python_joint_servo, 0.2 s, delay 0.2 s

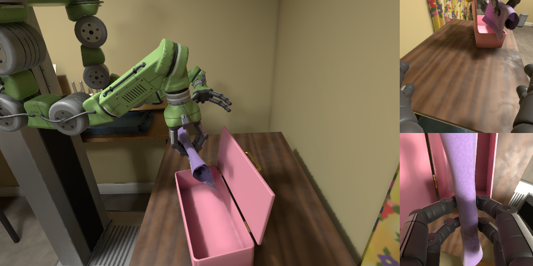R joints 1 -20 93 49 114 158 -86, 496 -192 156, 9 4 -100, -95 -31 -10, 1, tips 18 -12 144, 18 5 144, -18 8 145, -18 -8 145. L joints 26 -8 45 68 118 -128 58, 524 151 131, 29 -89 -34, -95 -31 0, 126, tips 18 88 137, 18 -88 138, -18 -88 138, -18 88 138. Torso joints 647. Base. Camera 606 -758 512, -12 88 -47, 99 10 -7
right.servo_j([0.011, -0.354, 1.615, 0.860, 1.988, 2.753, -1.506])
right.gripper.move(0.001)
right.move_thumb(0.018, -0.012, 0.144)
right.move_index(0.018, 0.005, 0.144)
right.move_middle(-0.018, 0.008, 0.145)
right.move_ring(-0.018, -0.008, 0.145)
left.servo_j([0.449, -0.138, 0.783, 1.189, 2.062, -2.240, 1.008])
left.gripper.move(0.126)
left.move_thumb(0.018, 0.088, 0.137)
left.move_index(0.018, -0.088, 0.138)
left.move_middle(-0.018, -0.088, 0.138)
left.move_ring(-0.018, 0.088, 0.138)
torso.move(0.647)
base.move(0.000, 0.000, 0.000)

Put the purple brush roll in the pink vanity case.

right.servo_j([0.226, -0.182, 1.553, 0.695, 2.037, 2.688, -1.664])
right.gripper.move(0.000)
right.move_thumb(0.018, -0.003, 0.140)
right.move_index(0.018, -0.010, 0.137)
right.move_middle(-0.018, -0.009, 0.137)
right.move_ring(-0.018, 0.008, 0.138)
left.servo_j([0.449, -0.138, 0.782, 1.188, 2.062, -2.240, 1.007])
left.move_thumb(0.018, 0.089, 0.137)
left.move_index(0.018, -0.088, 0.137)
left.move_middle(-0.018, -0.088, 0.137)
left.move_ring(-0.018, 0.088, 0.137)
